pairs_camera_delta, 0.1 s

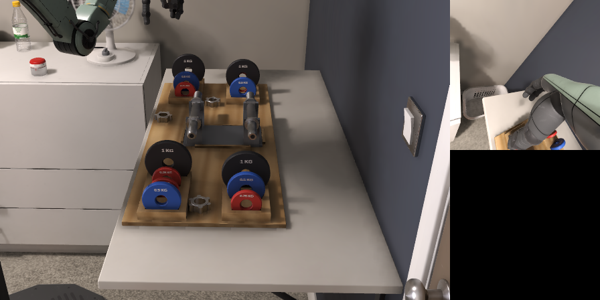R -218 -459 1865, 3 89 46, 77 -31 55, 95, tips 20 -2 149, 31 110 150, 8 114 150, -13 48 80. Base. Camera 738, 1 -88 -48

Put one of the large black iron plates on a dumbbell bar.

position x=+19 y=+20 z=-3 rotation rx=-0.8 ry=-6.1 rz=-5.5 grip=-19 thumb thumb_x=+0 thumb_y=+11 thumb_z=+0 index index_x=+0 index_y=-10 index_z=+0 middle middle_x=+0 middle_y=-11 middle_z=+0 ring ring_x=+0 ring_y=+0 ring_z=+0 | base forward=+0 left=+0 turn_left=+0.0
